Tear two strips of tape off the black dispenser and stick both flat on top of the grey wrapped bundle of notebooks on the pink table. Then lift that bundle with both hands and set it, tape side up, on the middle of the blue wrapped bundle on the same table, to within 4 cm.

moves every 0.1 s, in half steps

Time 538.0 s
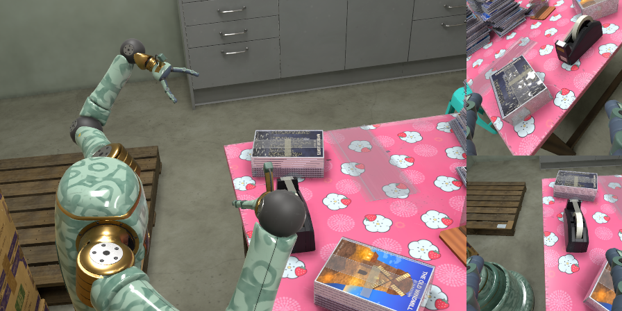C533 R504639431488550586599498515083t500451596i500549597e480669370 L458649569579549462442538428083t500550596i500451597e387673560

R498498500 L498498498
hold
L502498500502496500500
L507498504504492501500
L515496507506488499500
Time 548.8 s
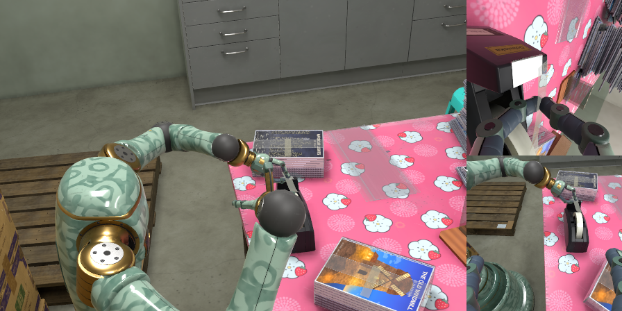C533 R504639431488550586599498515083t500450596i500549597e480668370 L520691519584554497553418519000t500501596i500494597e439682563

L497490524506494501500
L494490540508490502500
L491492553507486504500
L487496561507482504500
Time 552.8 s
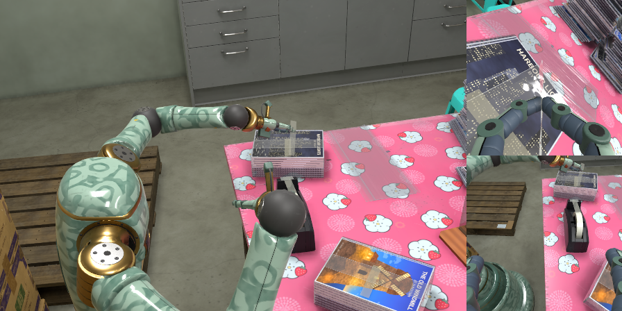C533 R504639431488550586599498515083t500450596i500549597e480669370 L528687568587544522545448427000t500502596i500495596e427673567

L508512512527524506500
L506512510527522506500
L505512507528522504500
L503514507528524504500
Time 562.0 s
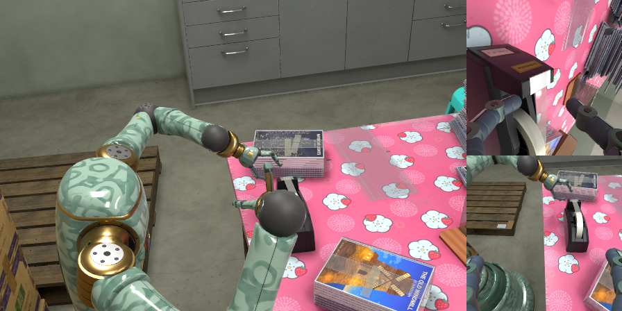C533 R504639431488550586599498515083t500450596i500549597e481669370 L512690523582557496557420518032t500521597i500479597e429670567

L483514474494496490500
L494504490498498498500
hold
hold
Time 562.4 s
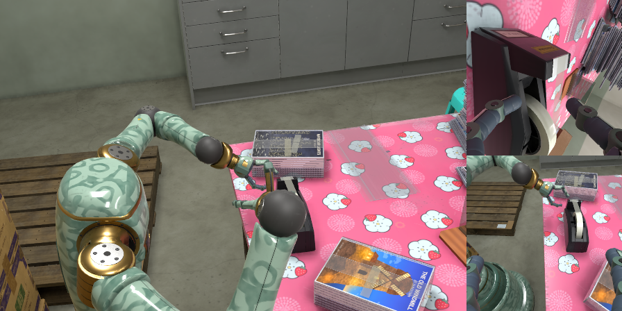C533 R504639431488550586599498515083t500450596i500549597e481669370 L510692519584553495553418522032t500521597i500479597e429672567

L512500501
L527504500
L533506499
L535506499
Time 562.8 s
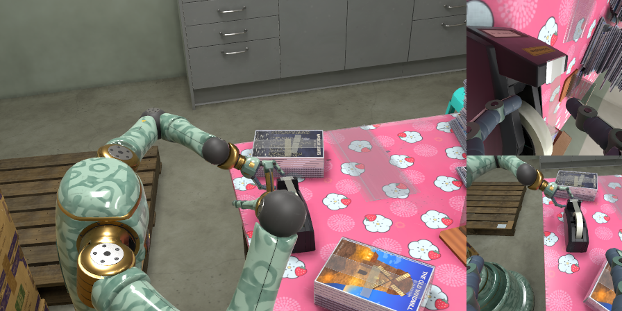C533 R504639431488550586599498515083t500450596i500549597e481669370 L515693519584553495553418522032t500521597i500479597e434674566

L529504498
L521502498
L510500500
hold
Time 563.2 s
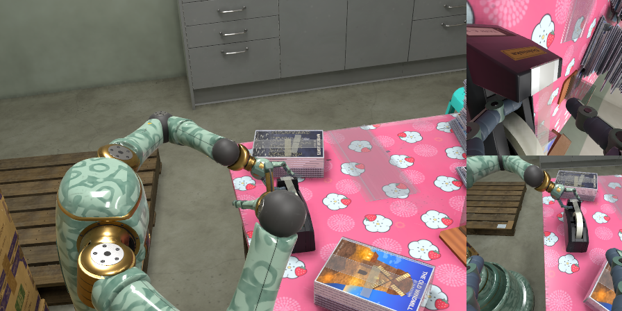C533 R504639431488550586599498515083t500450596i500549597e481669370 L520694519584553495553418522031t500521597i500479597e438676565

hold
Lt500495500i500505500
hold
Lt500494500i500505500
Lt500494500i500505500
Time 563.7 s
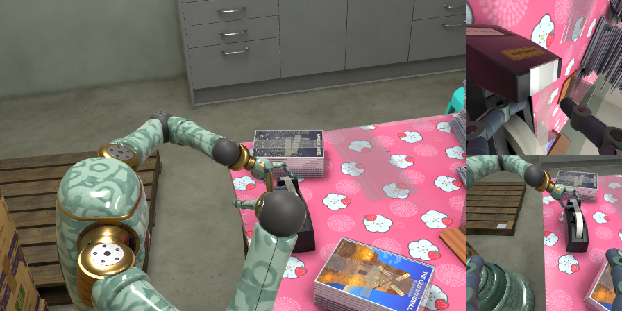C533 R504639431488550586599498515083t500450596i500549597e481669370 L520694519584553495553418522022t500516597i500483597e438676565

Lt500495500i500505500
Lt500494500i500505500
Lt500495500i500505500
Lt500495500i500505500
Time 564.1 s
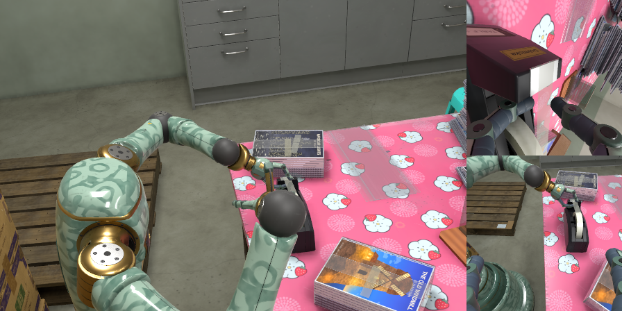C533 R504639431488550586599498515083t500450596i500549597e481669370 L520694519584553495553418522010t500509597i500489597e438676565

Lt500495500i500505500
Lt500494500i500505500
Lt500499500i500505500
Lt500500499i500505500
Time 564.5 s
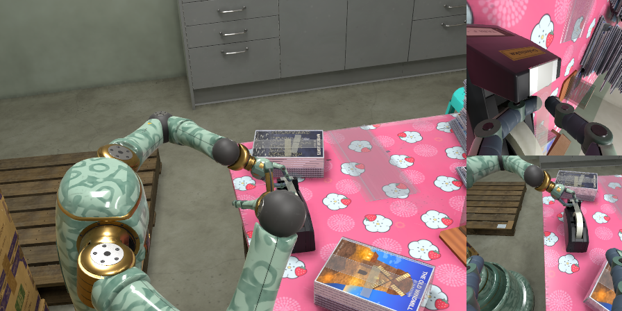C533 R504639431488550586599498515083t500450596i500549597e481669370 L520694519585553496553418522001t500506598i500494597e438676565

Lt500496498i500502499
Lt500491496i500507496
L498498500t500488495i500512493
L498492500502500500500t500488494i500513492
L498484502504500501500t500489495i500513493
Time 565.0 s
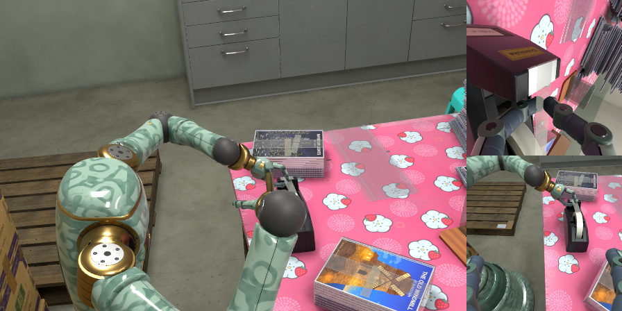C533 R504639431488550586599498515083t500450596i500549597e481669370 L520694519584553496553418521000t500503596i500496596e438675565

L498478510508498502500
L497478522510494502500
L496484538508490502500t500491495
L491492551508488502500
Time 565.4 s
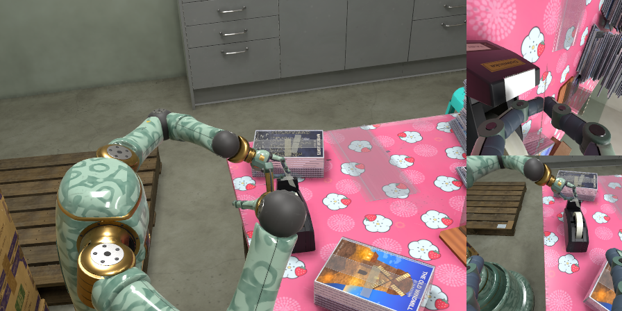C533 R504639431488550586599498515083t500450596i500549597e481669370 L520690524584555502553417519000t500503596i500496596e437673565

L485496562507484504500
L482500566507480506500
L477506559510476508500
L475514548514474509500
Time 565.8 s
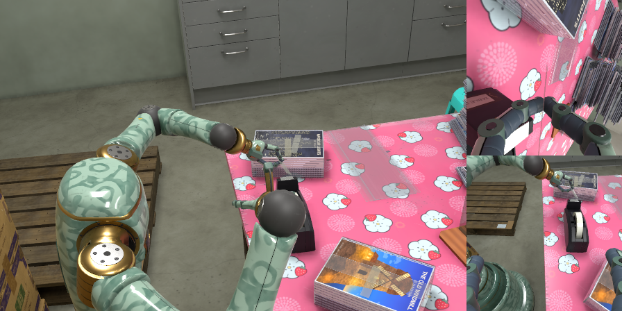C533 R504639431488550586599498515083t500450596i500549597e481669370 L516690537580558518554419521000t500503596i500496596e431671567

L477526530513474507500
L481538514507478506500
L487548503501484504500e511512496
L492550500500490502500e511510496
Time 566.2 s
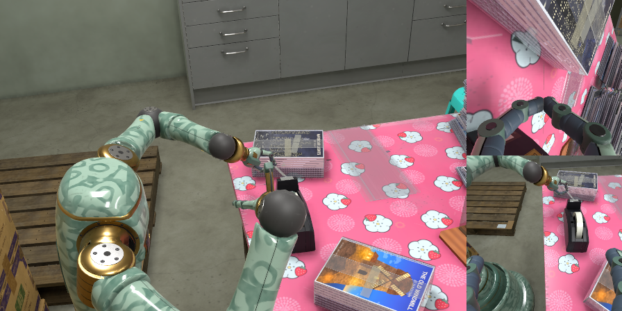C533 R504639431488550586599498515083t500450596i500549597e480669370 L512697542573560533554420524000t500503596i500496596e431673567

L494548501500494500500
L493542503
L490532510
L488522520
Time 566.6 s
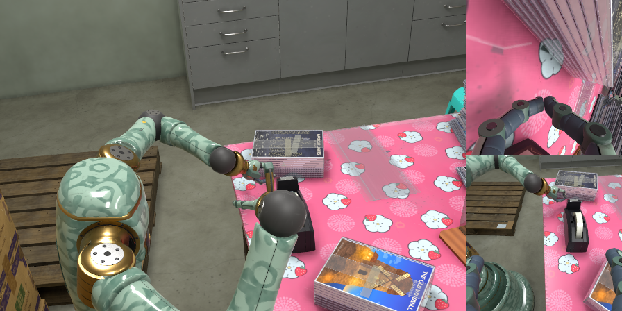C533 R504639431488550586599498515083t500450596i500549597e481669370 L511707543572560536554420527000t500503596i500497596e430675566

L488514520t500490495i500511495
L491510514
L494504507
hold
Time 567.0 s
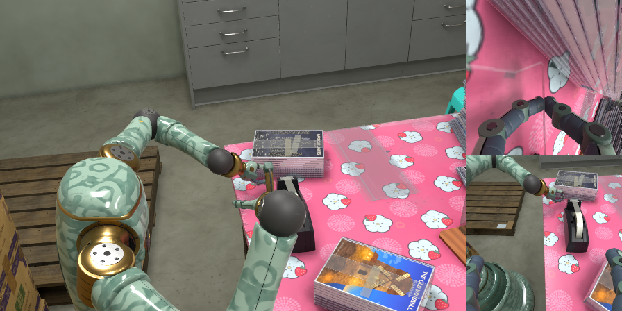C533 R504639431488550586599498515083t500450596i500549597e481669370 L509710546572560536554420527000t500503596i500496596e427674567

hold
L498476500500502502500
L498450500499506504500
L500430500501512506500
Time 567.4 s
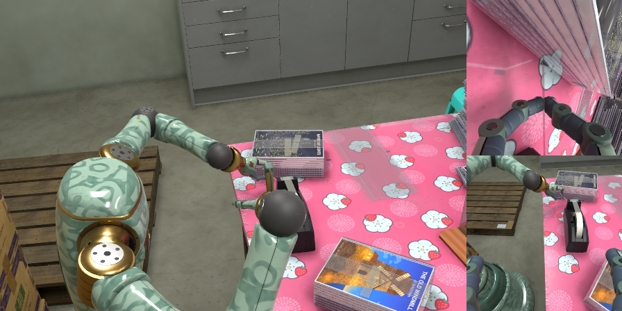C533 R504639431488550586599498515083t500450596i500549597e481669370 L509705546571561534555421526000t500503596i500496596e426672567

L500420502502518509500
L502430511502524511500
L503448523501530515500
L507464534501532516500
